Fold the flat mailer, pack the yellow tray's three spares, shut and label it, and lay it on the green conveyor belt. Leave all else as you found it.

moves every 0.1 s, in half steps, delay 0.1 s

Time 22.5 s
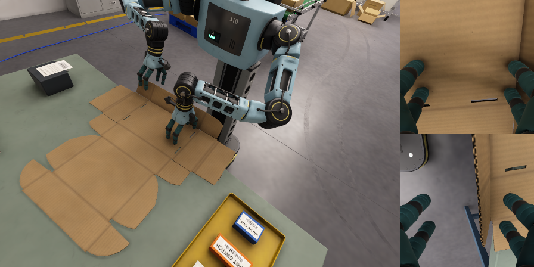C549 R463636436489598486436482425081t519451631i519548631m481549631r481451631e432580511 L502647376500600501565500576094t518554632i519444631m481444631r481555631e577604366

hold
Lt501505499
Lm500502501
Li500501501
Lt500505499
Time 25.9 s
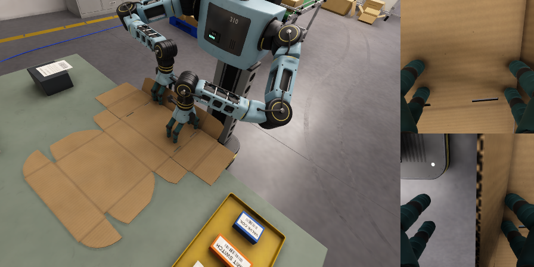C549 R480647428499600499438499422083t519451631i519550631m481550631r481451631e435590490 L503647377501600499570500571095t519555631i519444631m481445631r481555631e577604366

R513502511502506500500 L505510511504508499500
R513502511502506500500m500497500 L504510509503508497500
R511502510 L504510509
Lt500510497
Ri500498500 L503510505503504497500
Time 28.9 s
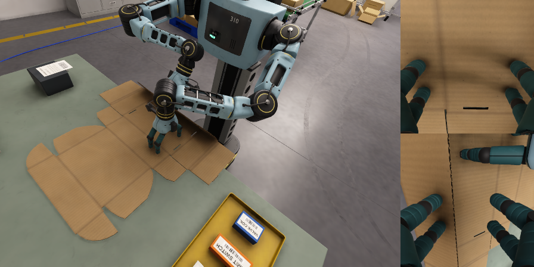C549 R486631394466586462445449434050t519465631i519532631m481531631r481466631e444583462 L487647363499600500564501577095t518556631i519445632m481445631r481556631e563600368

R472542468t500508499i500492498m500492498r500511498e500508502
R478534476498500500500t500505499i500497499m500498499r500508499 Lr500498501
Rt500502501i500502501m500502500r500503500
Rt500499502i500505501m500505501r500498501 Li500502500m500501500r500502500
R490518486i500506501m500506501r500496501 Lm500502500r500503500
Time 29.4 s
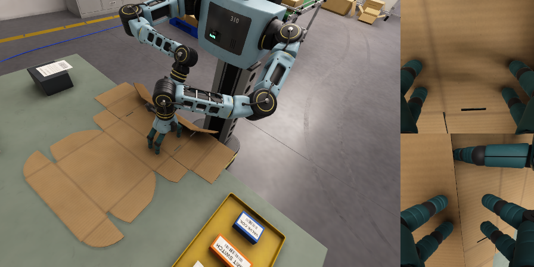C549 R483635391469587462444451433037t518471629i519525630m481525630r481474629e444584463 L487647364501600500564499577098t518555631i519441631m481442631r481552631e562600369

Rt500498502i500505501m500505501r500495502 Li500503500r500504500
Lt501501500i500504500m500503500
R494512493499502504500t501496502i500505501m500505501r500493502 Lm500503501r500505500
R500502498499498504500t501489502i500511501m500511501r500487502 Li500505501m500504501r500506500
R503492505499496504500t501483501i500517500m500517500r500480501 Lm500504501
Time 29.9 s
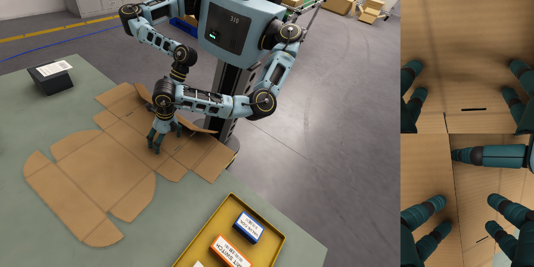C549 R483635390469587462444451433046t518469630i519531631m481531631r481472630e444584463 L487647363501600500564499576097t519556631i519443630m481442631r481553631e562600369

R509484510499494504500t500483501i500516500m500516500r500480501 Li500504501m500504501r500506500
R510476516t500486500r500482500 Lt500499500
R515472519499494502500t500495500r500487499 Li500503501
R516474525t500498500r500491499 Lt499498500i500502501
R521478526 Lr500504499
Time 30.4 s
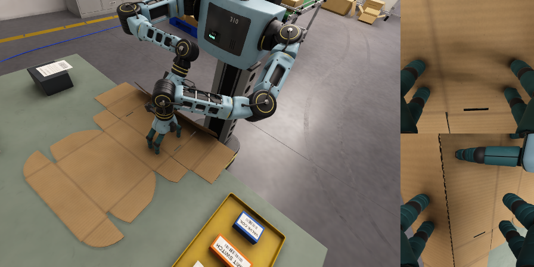C549 R485630393470587460448450431083t519450631i519548631m481548631r481449631e443582463 L487647363500600500564500576095t519556631i519445631m481445631r481555631e562600368

R522484530t500502500i500497500m500497500r500502500
R524490531t500507500i500491500m500491500r500512501
R524496531r500513501 L507506502500496502500r500505499
R524502531501500498500t500501500i500503499m500503499r500502500e500500500 L513486503500490500500
R524508531503500497500i500506500m500506500 L528474516500488500500i500502501
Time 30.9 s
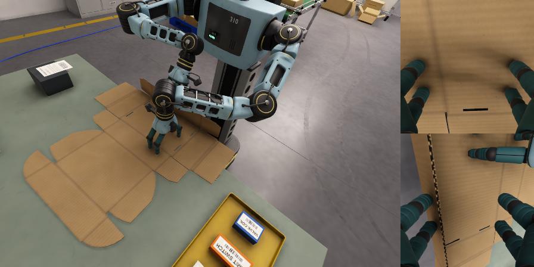C549 R489628399470586460448450431071t519455631i519542631m481542631r481455631e443582464 L487647363500600500564500577094t518555631i519445631m481444631r481557631e563600368

R524512533505500497500 L544468537m500501501r500500501
R510520549514500490500 L557474556500494500500i500499500m500499500r500497501
R487532567524500482500 L561486568t500501500e550514492
R467542584533500476500 L554500563i500498499r500497500
R454548591539500472500 L541516552501500498500
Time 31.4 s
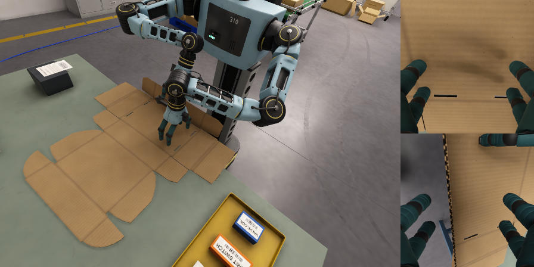C549 R491632409476592468445460426080t519452631i519548631m481548631r481451631e441583467 L496642372499600499559501581093t518555631i519446632m481445632r481557631e570602366

R447552589540500470500 L529528536503500497500
R439552580542500469500 L520536524
R447554564535500473500 L512530514503500497500
R462554546526500481500 L506518507
R484544528516502488500 L503512503502504500500
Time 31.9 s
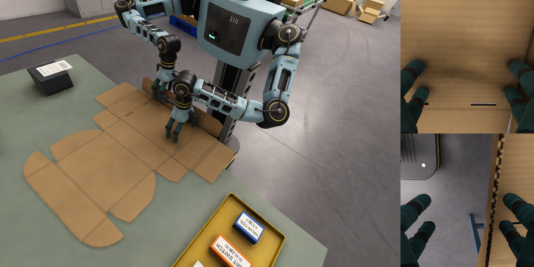C549 R480643426496600494441493420081t519452631i519548631m481548631r481451631e434586487 L501647378500600500559500581096t518556631i519444631m481443631r481556631e576605367

R500526516509506496500 L502510501502506500500
R513510509504508499500e501502496 L504510501502508500500i500501501
R518502508502510500500e501500494 L505510503501510498500
R521502509500510500500e501500494 L505510503501512498500i500502501m500503500
R521502509500508500500 L505510503501512498500
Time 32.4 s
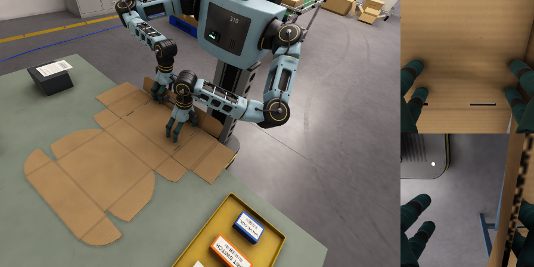C549 R480647429499600499437499422082t519452631i519550631m481550631r481451631e434587490 L502647378500600500562500579097t519556631i519443631m481443631r481556631e576605367

R516502506500506500500i500498500m500498500 Lm500503501
Li500503501m500503501
R493490506498502500500i500497500m500497500 L500510500
R476474512497500503500 L497510497502502500500t500499500m500503501
R454464523493498506500i500498500 L497510495500502500500i500504501r500499501
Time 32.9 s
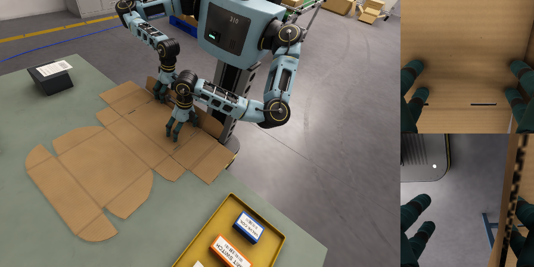C549 R482646431499600498434498425081t519452631i519549631m481549631r481451631e434587490 L502647378500600500565500576097t519556631i519443631m481444631r481556631e576605367

R436464532492498508500m500499500 L494510493
R423472541490498511500i500501500m500501500 Lt500498501
R416478545490500511500m500501500 Lr500496501
R413482550492500510500 L500512498502500500500
R413484550492500508500 L500512498t500497501i500499500m500498500r500495501
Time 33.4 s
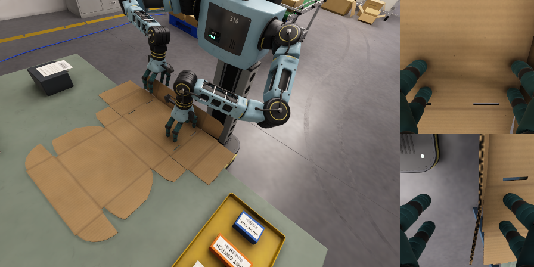C549 R467640438493599491435489425081t519452631i519548631m481548631r481451631e432581506 L501647378499600499565501576094t519557631i519447631m481447631r481558631e576605367

R433488539494500508500 Lt500496501r500495501
R462492521 Li500498500m500497500r500494501
Lt500496501m500497500
R496500501 Lt500496501i500498500m500496500r500494501
Lt500496501i500498500
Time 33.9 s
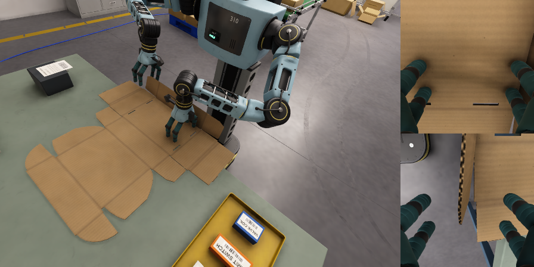C549 R457638444489599487436483425081t519452631i519549631m481548631r481451631e435576521 L501647378499600499565501576095t518557631i519446631m481447631r481556631e576605367

Li500498500m500496500
Lt500495501i500498500m500495500
Lr500495501
R499502496 Lm500495499
Lm500495499
hold
Li500499499
Lm500496499
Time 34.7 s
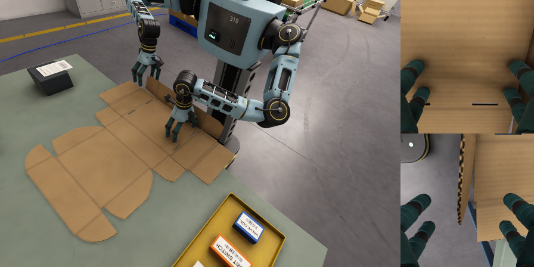C549 R456638444489599488436483425081t519452631i519549631m481548631r481451631e435577521 L501647378500600500565500576096t518556631i519444631m481444631r481555631e576605367

Li500500499
Lm500498499r500496501
R496502493
R480510476 Lm500499500
R465514457500498500500 Li500500501
R453508439
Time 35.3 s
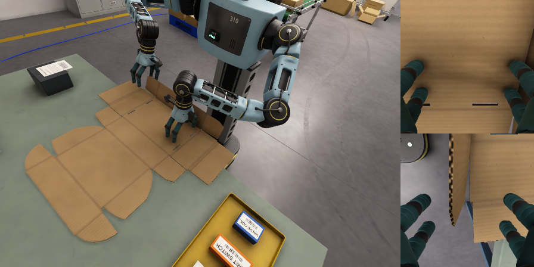C549 R455639442489599488436484425081t519452631i519549631m481548631r481451631e434577520 L501647378500600500565500576096t518556631i519444630m481443630r481555631e576605367

R451496425500498500500e486502442 Lm500500501
R461484415501498498500
R478478409 Lm500501500
R504480406503500497500 Li500501501
R528486411505500495500
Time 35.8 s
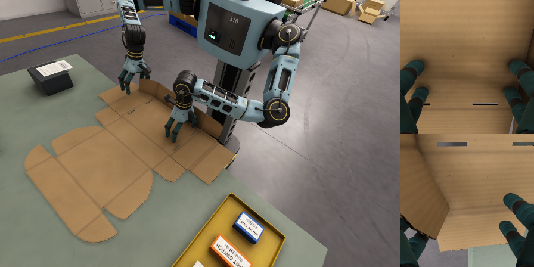C549 R447638426491599489437486424082t519451631i519549631m481548631r481451631e432578507 L501647378500600500565500576096t518556631i519444631m481443631r481555631e576605367

R549494422507500494500 Lm500501500r500496501
R563502436509500494500 Lm500501500
R568506449507500494500t500500501 Li500501500
R569510461507502494500 Lm500501500
R569512471505502495500 Lt501496500
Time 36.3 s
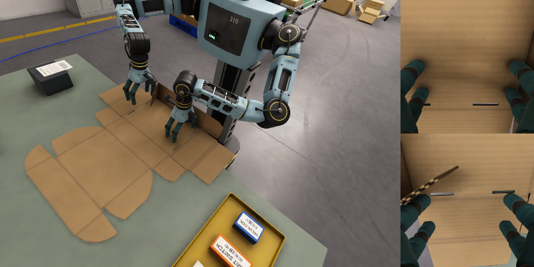C549 R457637411495600495436493423081t519452631i519549631m481548631r481451631e433581487 L501647378499600500565500576095t518556631i519444631m481444631r481556631e576605367

R559510480505500495500e514506456 Lm500502500
R535506490
R506500499500500500500 Lm500502501
R475496508497500503500t500499499 Lt500498501
R459492516495500503500
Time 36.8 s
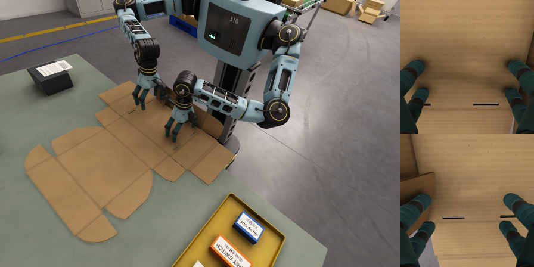C549 R465639408497600497436496423081t519452632i519549631m481548631r481451631e435582479 L501647378499600500565500576093t519554631i519444631m481444631r481556631e576605367

R446492523495500503500
R444492532495500505500 Lt499499501
R442494541493500506500
R441494547491504504500 Li500500501
R435490548489512498500 Lt499500500
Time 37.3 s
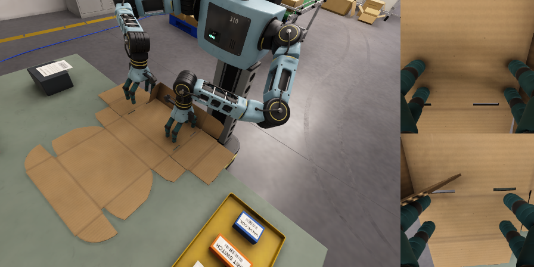C549 R454637414494600493436491424081t519451631i519549631m481548631r481451631e433580489 L501647378499600500565500576093t519554632i519445631m481444631r481555631e576605367

R434482541487524489500
R437472521485540473500 Lm500502501r500497501
R442462499482556457500
R447458484479566447500e502488541
R447456478478568444500 L502512500498502500500t500501500r500498501
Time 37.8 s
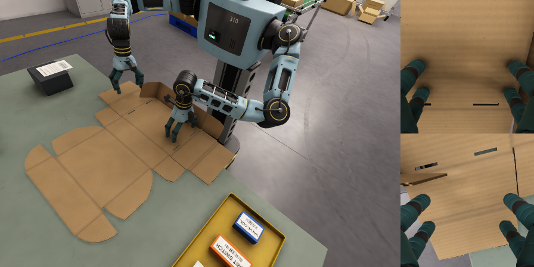C549 R441632420507598482418496443081t519451631i519549631m481548631r481451631e432579505 L501647378499600500565501576094t518555631i519445632m481444631r481555631e576605367

R449456475478568444500 L502512500495500503500i500499500
R451460477478570444500 L504512501489500507500
R451468475483570445500 L504512501488500509500
R452478472486570444500 L504512501486500512500i500498499m500501500
R453488468490570443500 L504512501485498514500
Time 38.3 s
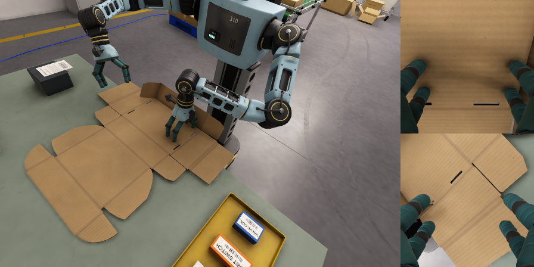C549 R431623414531585458405529489081t519451631i519549631m481548631r481451631e432578511 L501647378495600494564508576094t518555631i519445632m481445632r481555632e577605367

R455498466494570440500 L504512501485498514500
R456506463496570439500 L502512501484498512500r500497500
R456510461498570439500 L502512501486500512500
R458512461500568440500 L502512500486500512500t500500499i500499500
R456514461500568440500 L502512500486500512500m500501500r500498500
